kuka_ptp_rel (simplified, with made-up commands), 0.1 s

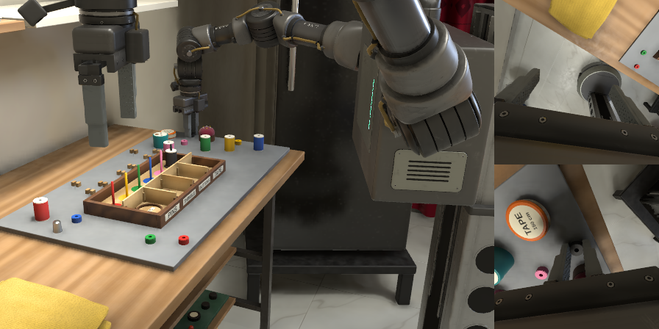R joints 100 45 -128 52 -69 24 -49, 582 -568 28, 0 0 -100, -52 -85 0, 20. L joints -29 147 36 88 -82 47 125, 499 405 352, 0 0 -100, 0 -100 0, 110. Torso joints 635. Camera 284 1044 549, 7 -93 -36, -100 -8 2

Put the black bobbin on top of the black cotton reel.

R: PTP_REL {A1 0.57, A2 0.13, A3 0.13, A4 0.64, A5 -0.47, A6 -0.24, A7 0.24}
R: GRIP(0.0)
